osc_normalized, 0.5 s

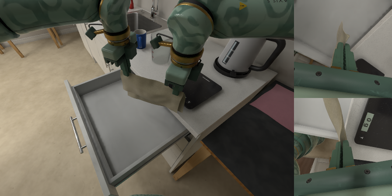R 428 -93 1048, 11 -6 -99, 87 -48 12, 3. L 519 73 1049, 9 -5 -99, 87 -48 10, 2. Base. Head 0 50. Camera 157 0 1334, 64 0 -77, 0 -100 0

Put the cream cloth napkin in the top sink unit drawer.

[-0.052, 0.122, -0.150, -0.059, -0.091, -0.410, 0.91, 0.191, -0.055, -0.151, -0.064, -0.092, -0.408, 0.94, 0.000, 0.000, 0.000, 0.000, 0.000]
